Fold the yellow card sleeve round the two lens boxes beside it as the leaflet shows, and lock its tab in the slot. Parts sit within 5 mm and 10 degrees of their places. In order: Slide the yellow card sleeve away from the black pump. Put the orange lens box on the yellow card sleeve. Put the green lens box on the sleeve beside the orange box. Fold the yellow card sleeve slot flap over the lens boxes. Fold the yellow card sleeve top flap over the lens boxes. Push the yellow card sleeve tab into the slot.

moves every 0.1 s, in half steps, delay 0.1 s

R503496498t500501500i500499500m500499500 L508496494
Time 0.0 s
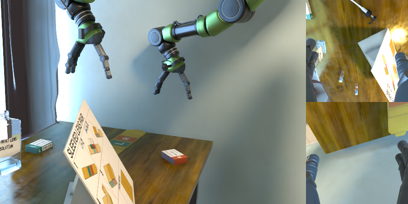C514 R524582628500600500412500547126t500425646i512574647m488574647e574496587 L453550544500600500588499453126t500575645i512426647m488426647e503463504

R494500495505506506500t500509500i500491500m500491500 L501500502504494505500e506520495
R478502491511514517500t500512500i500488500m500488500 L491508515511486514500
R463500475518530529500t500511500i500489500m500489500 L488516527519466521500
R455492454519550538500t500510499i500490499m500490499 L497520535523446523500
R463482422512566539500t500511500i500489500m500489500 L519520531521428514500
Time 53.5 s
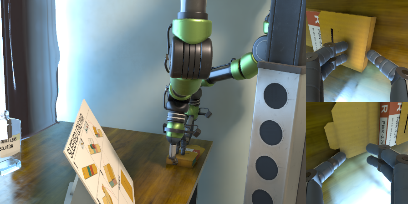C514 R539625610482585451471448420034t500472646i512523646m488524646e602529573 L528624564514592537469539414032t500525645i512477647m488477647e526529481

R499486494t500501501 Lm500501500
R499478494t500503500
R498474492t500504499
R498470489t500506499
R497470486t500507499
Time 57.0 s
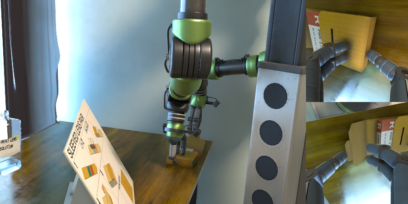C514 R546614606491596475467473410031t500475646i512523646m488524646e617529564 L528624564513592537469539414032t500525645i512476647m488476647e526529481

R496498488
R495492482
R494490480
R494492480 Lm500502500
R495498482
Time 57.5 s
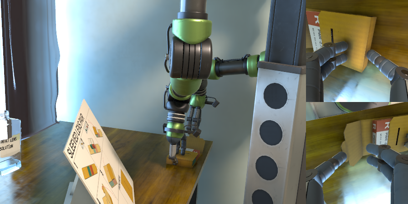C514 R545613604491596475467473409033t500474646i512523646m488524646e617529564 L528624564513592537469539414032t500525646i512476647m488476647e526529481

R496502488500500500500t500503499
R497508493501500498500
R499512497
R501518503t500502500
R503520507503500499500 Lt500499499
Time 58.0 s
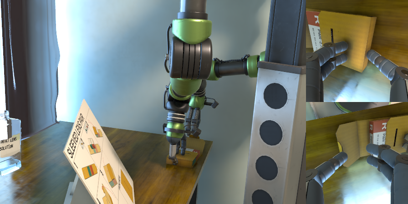C514 R545614602492597476467474409031t500476645i512523646m488524646e618529564 L528624564513592537469539414032t500525646i512476647m488476647e526529481

R505524508
R505526508
R504530505503500499500
R501530503 Lt500499500
R500530500503500499500
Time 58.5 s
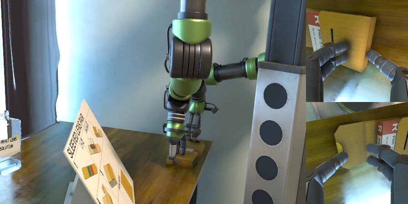C514 R545620604492597478467476409030t500476645i512523646m488524646e616529565 L528624564514592537469539414031t500525645i512476647m488476647e526529481

R500530500
R498526499t500500501
R500520500
R503500507494500501500
R508480517488500504500t500499500 Lt500499501
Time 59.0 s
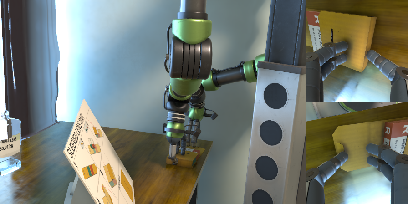C514 R545625604492597478467477409030t500477646i512523646m488524646e614529566 L528624564514592537469539414031t500525645i512476647m488476647e526529481

R513476532480500509500
R515486539475500510500
R513506532469500511500 Lt500499500
R507520522469500511500
R505520510477500509500
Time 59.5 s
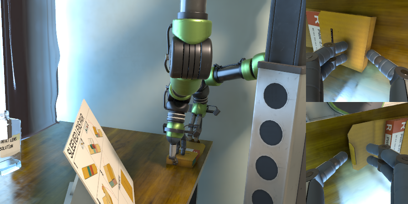C514 R547623610486591461469458415031t500476646i512523646m488524646e611529566 L528624564513592537469539414031t500524646i512476647m488476647e526529481

R501510506
Li500503499
Lt500499499
hold
R499500497
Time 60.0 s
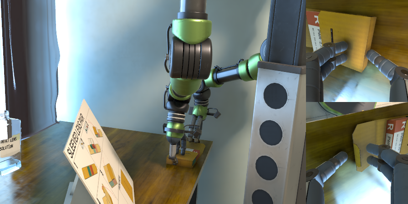C514 R548625611483587454470451418031t500476646i512523646m488524646e608529569 L528624564513592537469539414031t500524646i512476646m488476647e526529481

R496500488494500501500 Lm500503500
R493500474488500504500
R485500457481500507500
R479500444477500509500
R478498443477500509500 Li500503500
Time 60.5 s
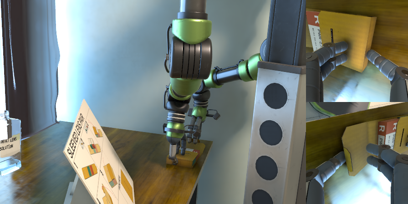C514 R546625605481583448471444422030t500476646i512523646m488524646e608529569 L528624564513592537468539414031t500524645i512476646m488476646e526529481

R482496447481500507500t500499500
R487492458494500501500
R490486467509500497500
R492482476524500492500
R492482476531500489500
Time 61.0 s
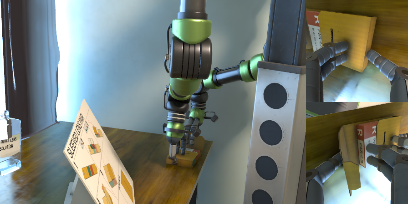C514 R542623595480580444472440425032t500474646i512523646m488524646e609529567 L528624564513592537468539414031t500525645i512476646m488476646e526529481

R492484476535500487500
R490484475535500487500t500502499 Lt500499500
R492480476530500491500
R493472481519500493500t500503499
R494462487499500502500
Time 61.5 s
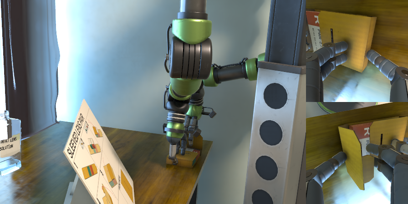C514 R541619591488593466468464412032t500474645i512523646m488524646e616529566 L528624564513592537469539414032t500525645i512476647m488476647e526529481

R495456492481500507500
R498462492469500511500 Lt500500501
R498470489464500512500
R497484486462500514500
R494492487461500515500 Lt500499500
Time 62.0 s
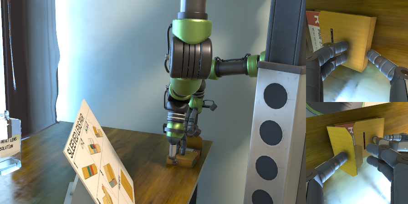C514 R539611587482584448471445422031t500476645i512523646m488524646e617529564 L528624564513592537469539414032t500525646i512476647m488476647e526529481

R494498487461500515500t500501500 Li500504500
R495500485462500514500 Lt500499499
R494502487469500511500
R495502490477500509500 Lm500503500
R499500494487500506500t500500501
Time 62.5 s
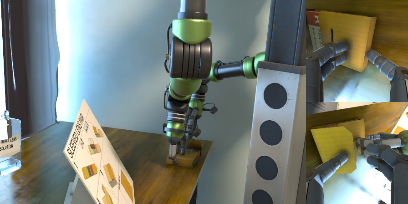C514 R538611584475566430477425438030t500476645i512523646m488524646e613529565 L528624564513592537469539414032t500525646i512476647m488476647e526529481

R499500497
hold
hold
Rt500499500
R500502500503500499500
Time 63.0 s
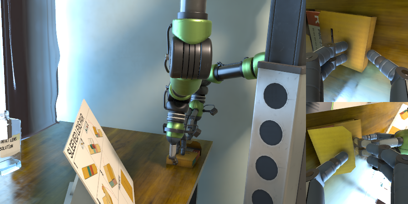C514 R538611584473563427479422441030t500476646i512523646m488524646e612529565 L528624564514592537469539414032t500525646i512477647m488477647e526529481

R502510504513500494500
R504518505528500490500
R504522505538500486500t500499500
R502520504541500484500
R501518503541500484500
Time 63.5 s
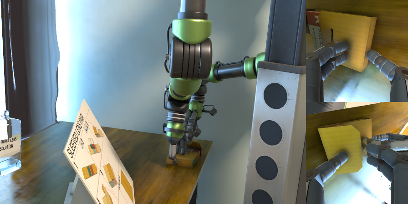C514 R539614585479578441473438427030t500476646i512523646m488524646e615529565 L528624564514592537469539414032t500525646i512476647m488476647e526529481

R500514500540500486500t500498500
R501516498540500486500
R501518498538500486500
R500512500527500491500t500501500 Li500503499
R500506500t500501500 Lt500498499
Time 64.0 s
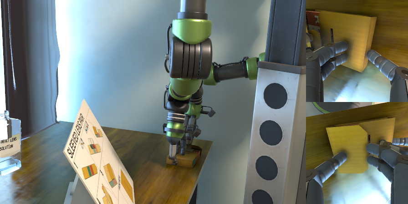C514 R539618586488593465468463413032t500474646i512524646m488524646e617529566 L528624564514592537469539414032t500525646i512476647m488476647e526529481

Rm500499500
hold
hold
Lt500499500
R500500500497500501500
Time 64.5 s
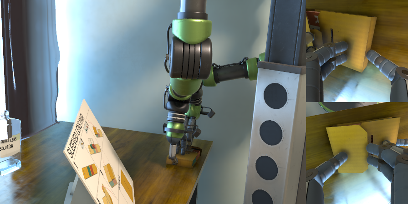C514 R539619586488594469468466412031t500475646i512524646m488524647e617529567 L528624564513592537468539414031t500524645i512476646m488476647e526529481

R502500504488500504500
R503500507475500510500
R505500510465500513500
R506500513462500514500
R507502519462500514500
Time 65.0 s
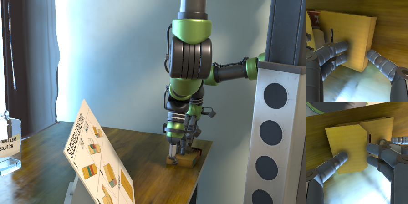C514 R539618587482586451471448420031t500476645i512524646m488523647e616529565 L528624564513592537468539414031t500525645i512476646m488476647e526529481

R508506524462500514500
R511510534465500513500
R514516540472500510500
R514526538490500505500t500498500
R510534525506500499500
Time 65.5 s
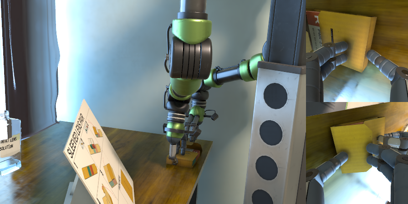C514 R541620594476570433476429434030t500476645i512524646m488523647e609529568 L528624564513592537468539414031t500525645i512476646m488476647e526529481

R505528508512500496500t500499500 Lt500499501i500504500
R500516493510500495500
R495506485t500501500
R495500485
R496496488503500499500m500501500
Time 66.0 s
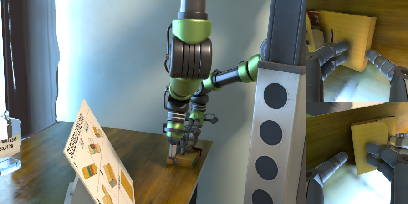C514 R542625594477574437474433430031t500476645i512524646m488523646e607529569 L528624564513592537468539414031t500525646i512476647m488476647e526529481

R497492491506500499500 Lt500499499
R497490491507500497500
R498492489509500497500
R496492488515500495500
R495494485520500494500
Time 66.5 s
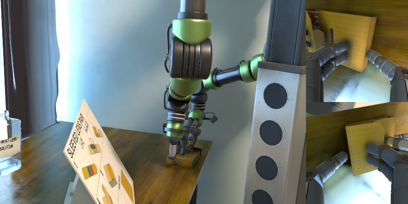C514 R541623592479578441473437427031t500476645i512524646m488524646e610529567 L528624564513592537469539414031t500525646i512476647m488476647e526529481

R494494487522500493500 Lm500503499
R496494488519500493500
R498494492513500494500
R497494493510500495500m500499500
R499496494507500497500
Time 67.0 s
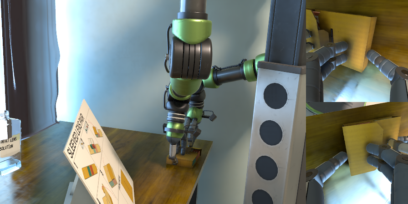C514 R540622590483586452470449419031t500475645i512524646m488524646e614529566 L528624564514592537469539414031t500525645i512476647m488477646e526529481

R499498497
hold
Lm500503500
hold
R501500498
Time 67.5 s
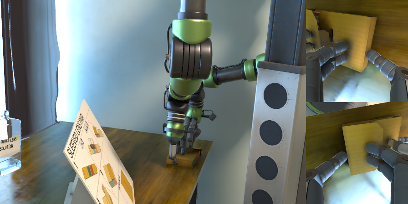C514 R540622590484587454470452418031t500475646i512524646m488523646e614529566 L528624564514592537469539414031t500525645i512477647m488477646e526529482

R501500496
R499500494
hold
hold
Rt500501500
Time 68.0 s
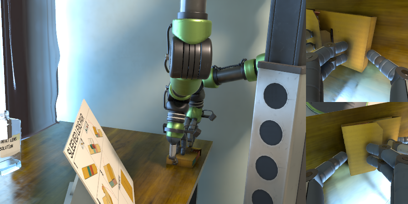C514 R540622589484587454470452418031t500475645i512524646m488523646e614529566 L528624564514592537469539414031t500525645i512476647m488477647e526529481

R501500498m500500501
hold
hold
Li500503499
hold
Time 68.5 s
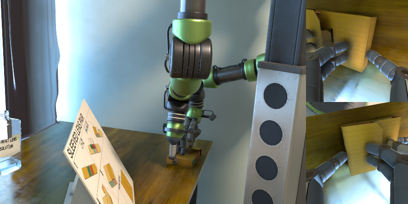C514 R540622589484587454470452418031t500475646i512524646m488523647e614529566 L528624564514592537469539414031t500525645i512476647m488477647e526529481

R500502500
R500504500m500500499
R500504500503500499500
R501504498506500499500
R499506497507500497500
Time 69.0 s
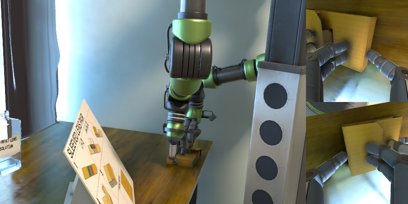C514 R540622589484588455470452417031t500476646i512524646m488524647e614529566 L528624564513592537468539414031t500525645i512476646m488476646e526529481

R499506494507500497500
R497504493507500497500
R498504492507500497500
R499504494508500498500m500501500 Li500504500
R499504494509500497500
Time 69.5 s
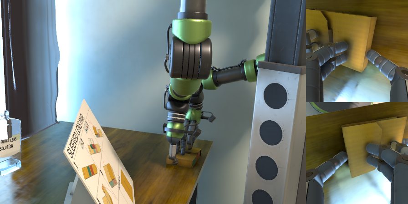C514 R540623588486590460469457415031t500476646i512524646m488523646e614529566 L528624564513592537468539414031t500525645i512476646m488476646e526529481

R501504496509500497500
R499504497509500497500
R499504497m500499500
R500500500497500501500i500500501 L500500500500500500500m500503500
hold
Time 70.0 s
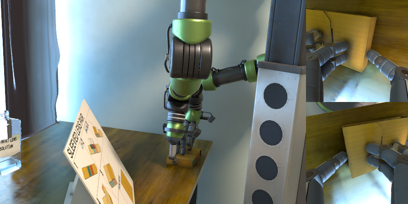C514 R539624588487593465468463413031t500476646i512524646m488524646e615529567 L528624564513592537469539414031t500525645i512476647m488476647e526529482

Ri500500501
hold
R501500498 Lm500501500
Li500502499
R503498499t500491500i500509500m500508500 L501498498t500507500i500493500m500492500
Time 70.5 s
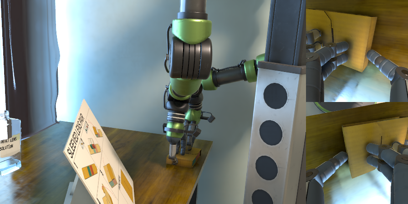C514 R539624588487592463468461413031t500476646i512524647m488523646e615529567 L528624564514592537469539414030t500525645i512478647m488478647e526529481

R502492501t500480499i500520499m500517500 L501492496t500517499i500482499m500481499
R503478507t500479499i500522499m500519500 L498478492t500521499i500478499m500477499
R504462512t500487500i500513500 L495464485t500514500i500484500m500485500
R509448520i500505500 L494450477
R511438527 L491440470
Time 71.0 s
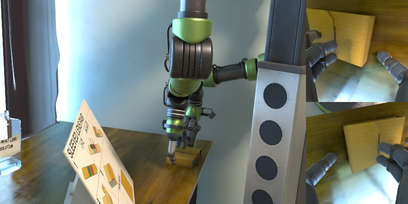C514 R540618590487592463468461413070t500455645i512544647m488542646e617529565 L527618562514592537469539414070t500544645i512458646m488457647e526528477

R514432530t500501500 L490432465
R514430533 L488430464
R514436530 L490436467
R510448525 L490448475
R508466517 L495466482
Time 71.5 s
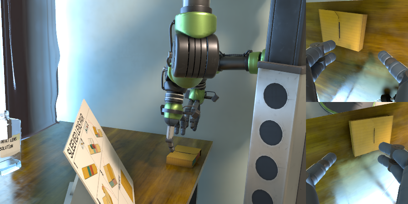C514 R543604597487592463468461413070t500456645i512544647m488543646e619528563 L525605555514592537469539414071t500545645i512457647m488457647e527526468

R505482508 L497482491
R503494502
hold
hold
hold
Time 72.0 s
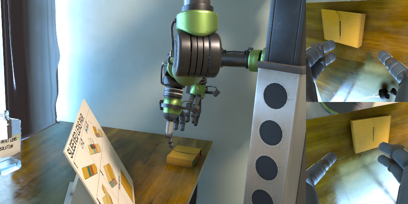C514 R543601598487592463468461413070t500456645i512544647m488543646e620528562 L524602554513592537469539414071t500545645i512457647m488457647e528525465

hold
hold
hold
hold
hold
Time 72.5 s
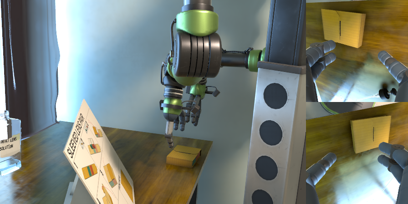C514 R543601598487592463468461413070t500456645i512544647m488543646e619528562 L524602554513592537469539414071t500545645i512457647m488457647e528525465

hold
hold
hold
hold
hold
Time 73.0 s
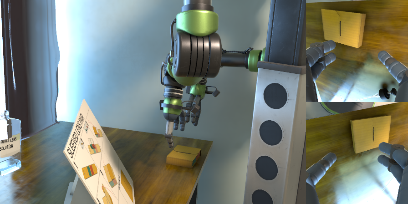C514 R543601598487592463468461413070t500456645i512544647m488543646e619528562 L524602554513592537469539414071t500545645i512457647m488457647e528525465

hold
hold
hold
hold
hold
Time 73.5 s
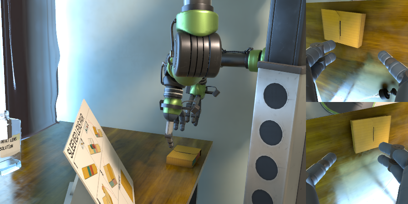C514 R543601598487592463468461413070t500456645i512544647m488543646e619528562 L524602554513592537469539414071t500545645i512457647m488457647e528525465

done
